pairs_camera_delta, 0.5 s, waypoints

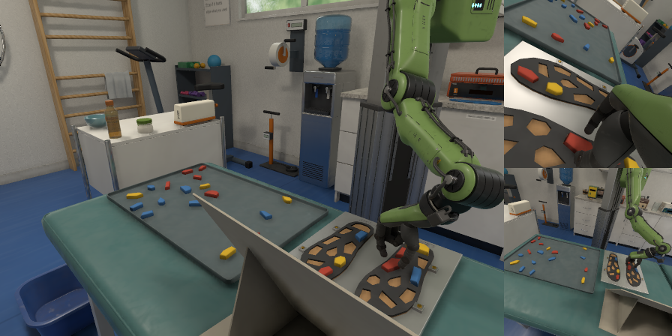R 294 184 639, 2 94 34, -51 -29 81, 15, tips 15 25 125, 15 68 126, 6 43 73, -10 41 66. Base. Camera 452, -2 -93 -36

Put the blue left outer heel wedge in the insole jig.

position x=-51 y=-30 z=+27 rotation rx=-0.2 ry=-17.7 rz=-7.5 grip=+1 thumb thumb_x=+1 thumb_y=+0 thumb_z=+0 index index_x=+0 index_y=+0 index_z=+0 middle middle_x=+0 middle_y=+1 middle_z=+2 ring ring_x=+0 ring_y=+0 ring_z=+0 | base forward=+0 left=+0 turn_left=+0.0
